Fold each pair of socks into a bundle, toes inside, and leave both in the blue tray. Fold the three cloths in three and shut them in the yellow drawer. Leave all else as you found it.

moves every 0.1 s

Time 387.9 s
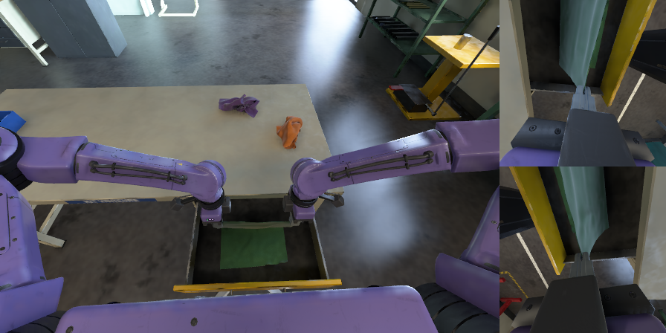C554 R534642301500599486498514599002e603543292 L475643300500599486502486401002e399554293 E497554

R499465502 L500465502e495483492
R500466501 L500465502e496482492
R500466501 L500465502e496482491
R500465500 L500466500e497482491
R500464499 L500464498e497482490
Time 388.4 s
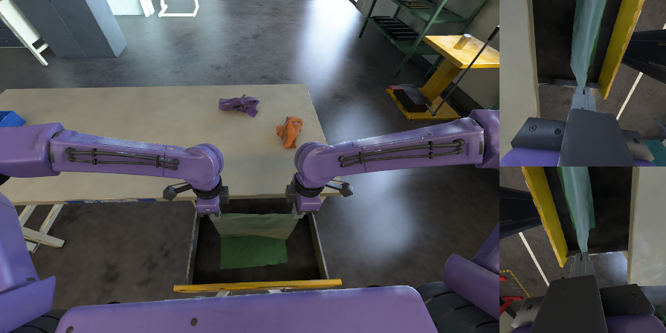C554 R534629302500599486498514599002e606537286 L475630300500599486502486401002e398548290 E497554

R500463496499499500500 L500464494e497482489
R500463492498499500500 L500464491499500500500e497482489
R500471493 L500472493e498486491
R500483498500500499500 L500485499500500500500e499492495
R500500507502500499500 L500501508502500500500e501500501
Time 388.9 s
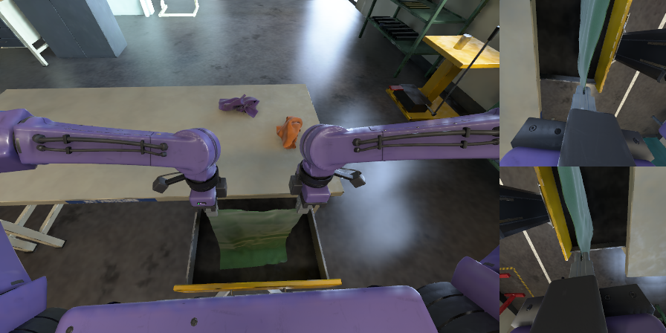C554 R534617300500599485497515599002e608533281 L475618298500599486502486401002e396542286 E497554

R500514517504500500500 L500515518504500500500e503507506
R499523524505500500500 L499523525505500500500e504512509
R499526528506500500500 L499526528506500500500e505514510
R499527525506500500500 L499527525506500500500e503515509
R499528519506500501500 L499528519506500500500e504515509
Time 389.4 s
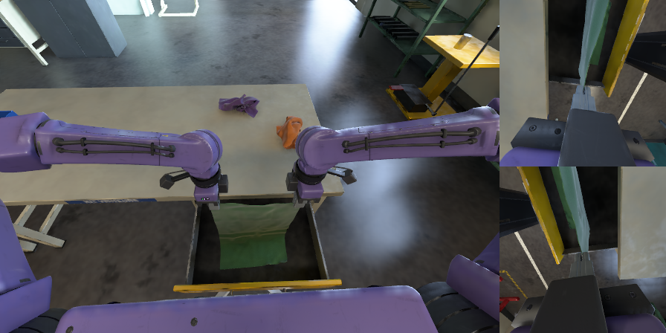C554 R534623307501599490497510599002e605535285 L475624305500600490502490401002e398545289 E497554

R500529510504500501500 L500529509e503515508
R500528499501500501500 L500527498501500500500e504513507
R501525488498500500500 L501525486498500500500e501512505
R501521477496500500500 L501520476496500500500e500509503
R501517470495500500500 L501518469495500500500e498508502
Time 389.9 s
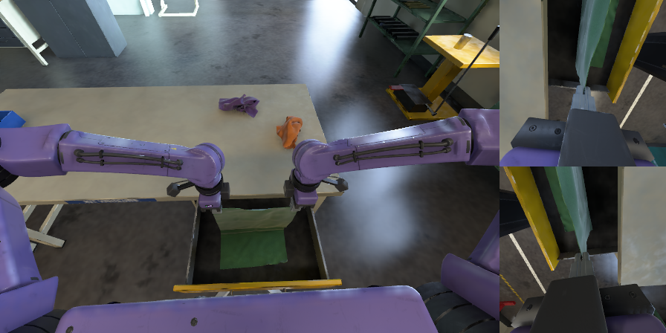C554 R534634307500600492497508600002e604539289 L475635306500600492502492400002e399550291 E497554

R501516466494500500500 L500515466494500500500e499508502
R501515466493500500500 L500515466493500500500
R501516467493500500500 L501516468492500500500
R501518469493500500500e499510506 L501518470492500500500
R501520470493500500500e499513507 L501521471492500500500
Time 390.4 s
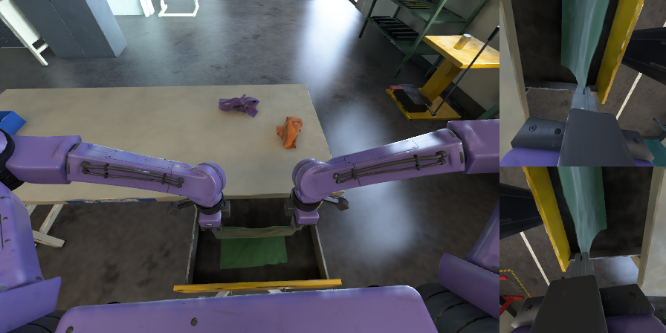C554 R534640296500599484497516599002e604542291 L475641295500599485502485401002e399553293 E497554

R500523473493500500500e497515510 L501523473494500499500
R500525476e494515511 L500525477495500499500
R500526481496500500500e493515512 L500526480
R500526484e494515511 L500527484497500500500
R501524488498500500500 L500524488
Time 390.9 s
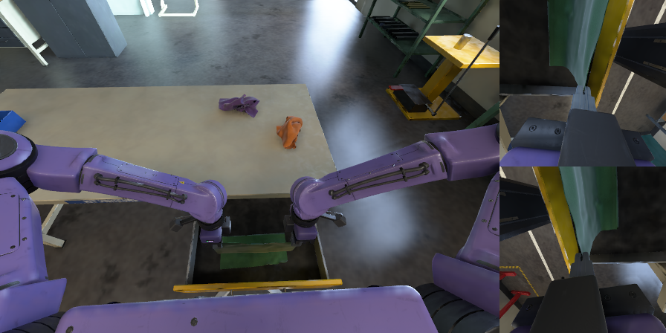C554 R534650286500597477497523597002e602547295 L475651285501597477502477403002e400559294 E497554

R501520491 L500521491
R501515494 L500515495
hold
hold
hold
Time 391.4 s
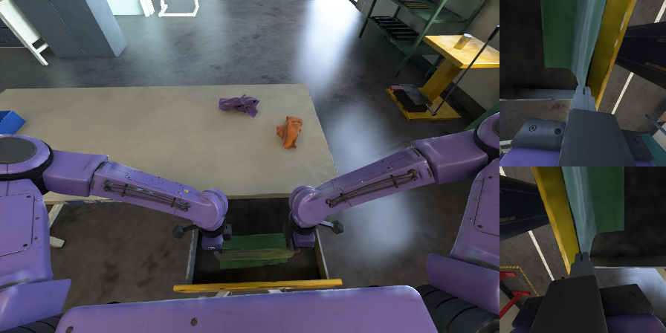C554 R535655284500597476497524597002e601550297 L475656282500597476502476403002e401563296 E497554

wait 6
R499500499 L500500499
R499500495498500500500 L500500494498500500500
R498501489497500499500 L499500489497500500500
R498503481494501499500 L499502480494500500500
R498505475492501499500 L499504474492500499500e496509499
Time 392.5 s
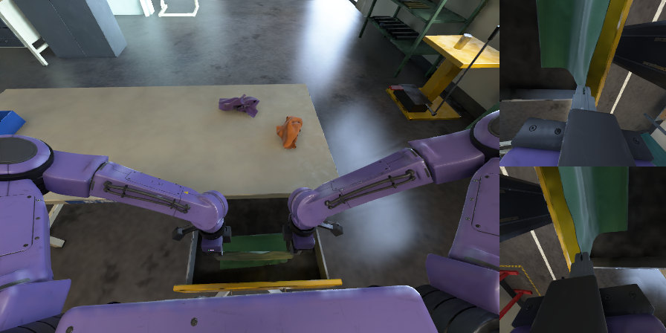C554 R534656281501596474497526596002e599550298 L475657280500597474502474403002e401563296 E497554

R499508470491501500500 L499507470491500499500e498512500
R500512470492500500500 L500511469492499499500e501515501
R500518476494500500500e494519508 L500516476494500500500e503517503
R500523485e493520509 L501522484496500500500e505519504
R500526497e493521508 L500525497e504519503
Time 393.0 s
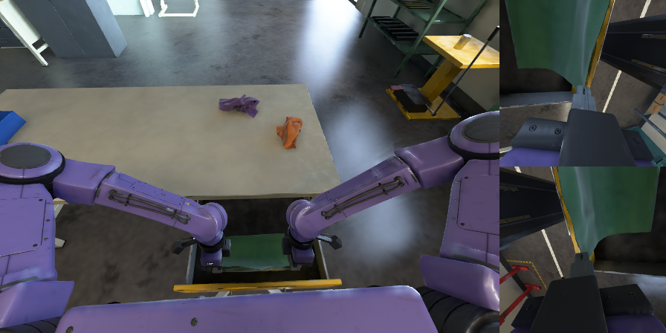C554 R534660272501594465498535594002e597556301 L475661271501594465502465406002e402569296 E497554

R500526508501500500500e494518507 L500526508500500500500e505517503
R500524516502500500500 L499524516502500500500e505513502
R500522522503500500500 L499522522504500500500e502511501
R500520525504500500500 L499520524504500500500
R499519527505500500500 L499519527505500500500
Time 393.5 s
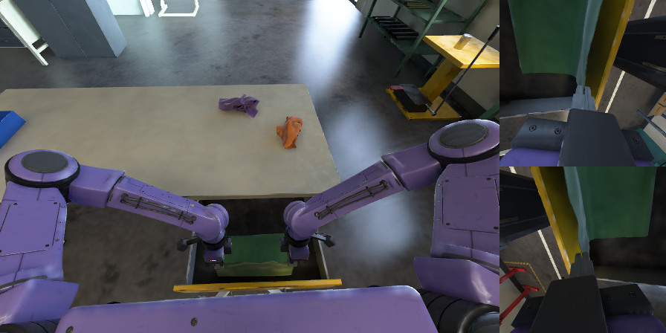C554 R534670277501594467498533594002e595562303 L475670275501594467502467406002e403574297 E497554

R499518527505500500500 L499518527504500500500
R499519526504500500500 L499519527504500500500
R499520525504500501500 L499520526504500500500
R500521524504500501500 L499521524504500500500e505512501
R500522524504500500500e495515503 L499522523504500500500e504515500
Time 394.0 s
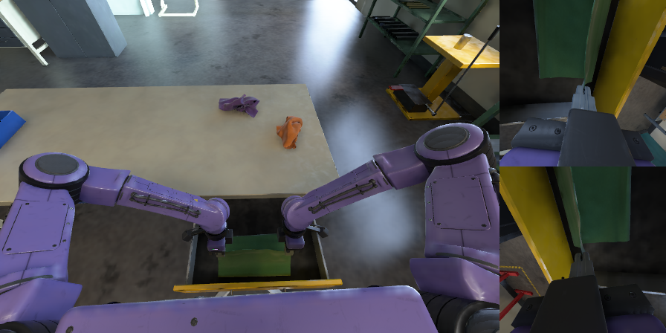C554 R534678287501596472498528596002e592565305 L475678285501596471502471404002e406577298 E497554

R500523523504500500500 L499522523504499500500
R499524522 L499523522
R499524521503500500500 L500523521503500500500
R499524521 L500524520
R500524520502500500500 L500524519502500500500
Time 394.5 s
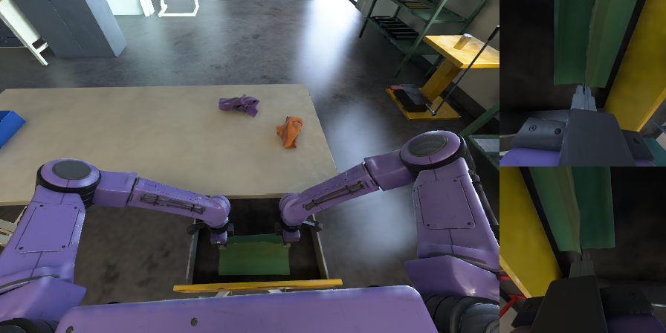C554 R533686294501597475498525597002e590571306 L475686293501597475503475403002e408582298 E497554

R500524518 L499524518502500500500
R500522516e494517501 L499522516
R500519512e496516500 L499519513
R500515509501500500500 L500515510
R500510506
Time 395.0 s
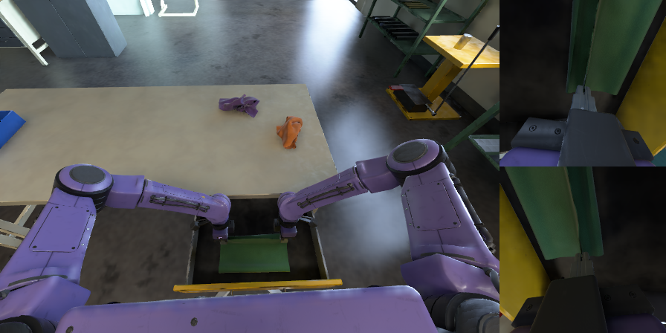C554 R533695301501597476498524597002e587578307 L474695299500597477503477403002e411587298 E497554

hold
hold
hold
hold
R500500500501500500522 L500500500501500500522
hold
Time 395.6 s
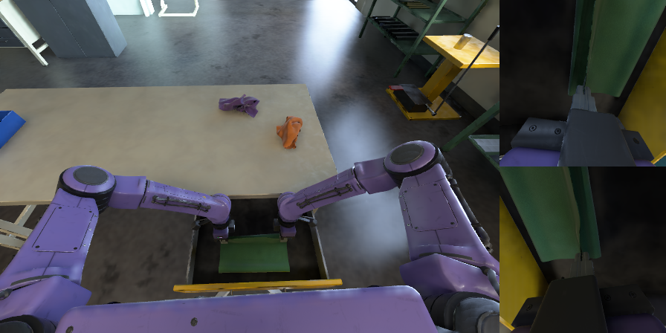C554 R533696302501597477498523597004e586579307 L474696300501597477502477403013e412588299 E497554

hold
L499500500500500500500
R500498504 L499499504e498504498
R499496511500500501500 L499498511500500500500
R499487516502500501500 L499489516502500500500
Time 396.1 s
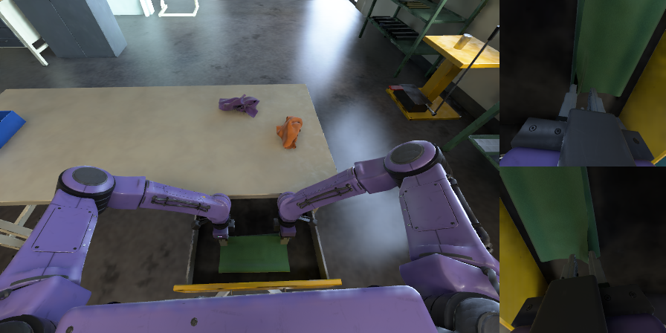C554 R533696302501597478498522597024e586578307 L474696301500597477502477403024e411588298 E497554

R499474517505500501500 L499475517505500500500
R500461513507500500500e513470497 L499461513507500500500
R500453507508500500500 L500452508508500500500
R500449502508500500500 L500449502508500500500e486464499
R500448500508500500500 L500448500508500501500e485465497
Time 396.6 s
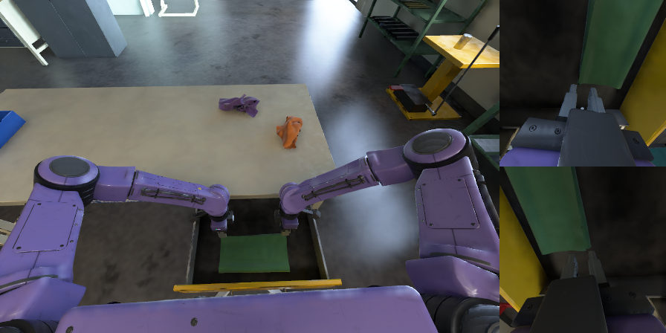C554 R533682307500599486498514599024e591568306 L474683306501599485503485401024e408579299 E497554

R500448500508500500500 L500448500508500501500
R500448500509500500500 L500448501509500501500
R500448502509500500500e514463485 L500448503509500500500
R500448504509500500500e515465483 L500448505509500500500e489466492
R500450506508500500500e515468482 L500450507508500500500e489468491
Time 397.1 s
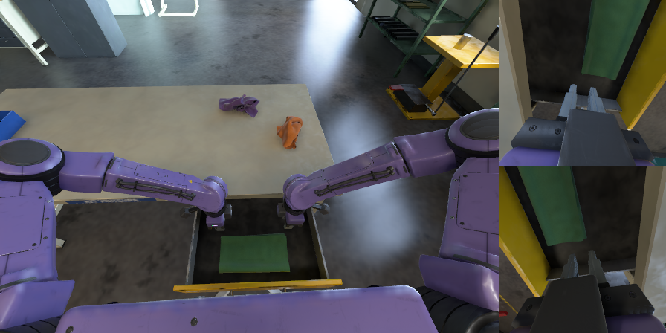C554 R533663308500600498498502600024e596553301 L474663307500600497503497400024e402565297 E497554

R500453508508500500500e513471482 L500453508508500501500e491471491
R500459509507500500500 L499459508507500501500
R500467508506500500500 L500466507506500501500
R500476506504500500500 L500476506
L500487504502500500500
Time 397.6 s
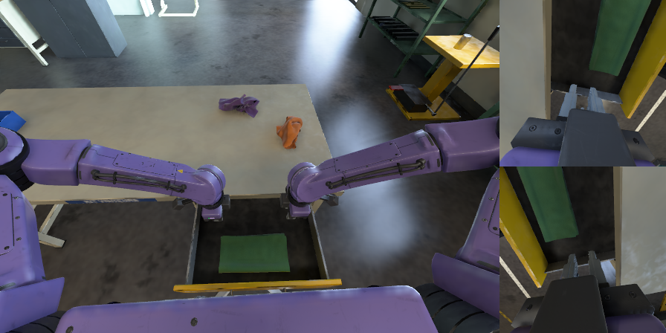C554 R533647311499600507498493600024e601544294 L474647309500600507503507400024e400555294 E497554

L500494502
hold
hold
hold
B501500500
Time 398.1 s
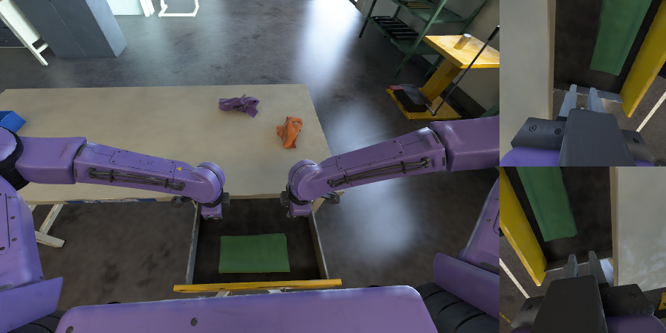C554 R533646311499600508497492600024e601543294 L474646310500600507503507400024e400554293 E497554

B509500500
B524500500
B540500500
B550500500
B553500501
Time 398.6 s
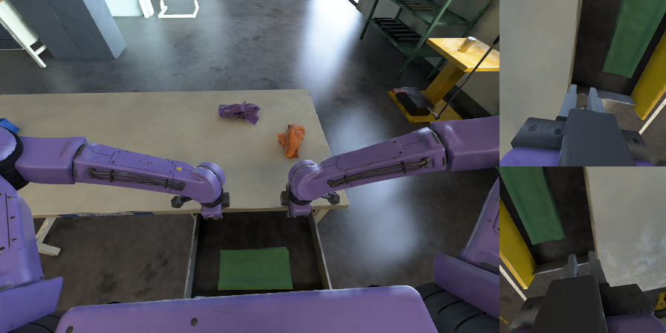C554 R533646311499600508498492600024e601543291 L474646310500600507503507400024e400554290 E497554

B549500501
B537500501
B520500500
hold
hold
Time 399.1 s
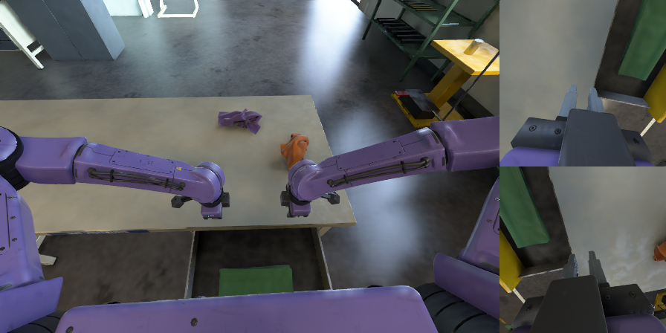C554 R533646311499600507497493600024e601543293 L474646310500600507503507400024e400554293 E497554

hold
hold
hold
B500500503
B500500514
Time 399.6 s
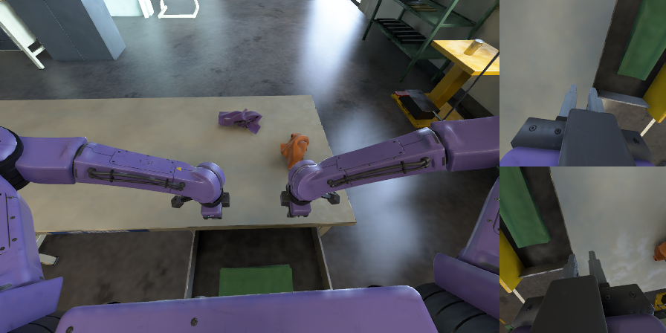C554 R533646311499600507497493600024e601543293 L474646310500600507503507400024e400554293 E497554

B500500532
B500500549
R497500501 L498500500 B500500555
B500500550
B500500534
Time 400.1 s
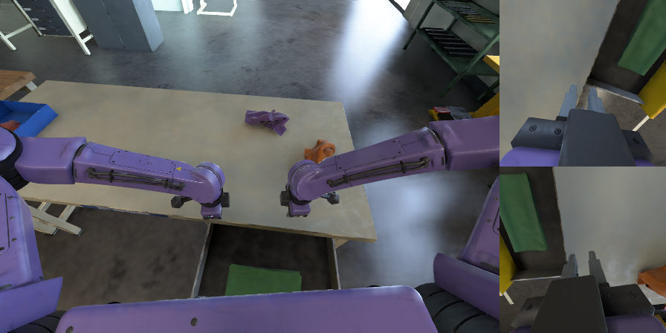C554 R533646311500600507497493600024e601543294 L474646310500600507503507400024e400554293 E497554

R502500499 B500500515
R503500499 L502500500
hold
hold
hold
